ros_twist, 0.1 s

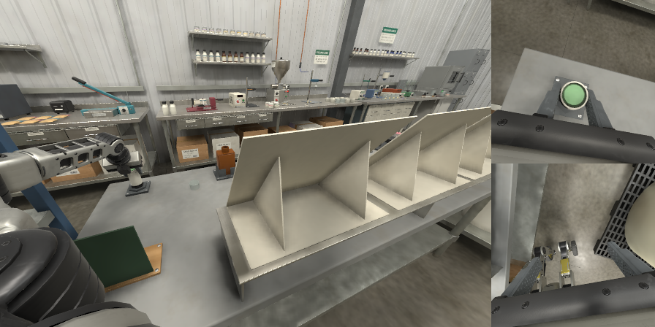R 400 -266 305, 0 0 -100, 0 -100 0, 110. L 294 793 87, 29 51 -81, 87 -49 0, 41. Base. Camera 112 56 443, 70 54 -47, 61 -79 0

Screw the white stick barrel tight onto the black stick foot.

right_twist: {linear: {x: 0.000, y: 0.000, z: 0.000}, angular: {x: 0.00, y: 0.00, z: 0.00}}
right_gripper: {position: 0.110}
left_twist: {linear: {x: 0.001, y: 0.000, z: 0.000}, angular: {x: 0.01, y: -0.04, z: -0.74}}
left_gripper: {position: 0.031}
cmd_vel: {linear: {x: 0.000, y: 0.000}, angular: {z: 0.00}}
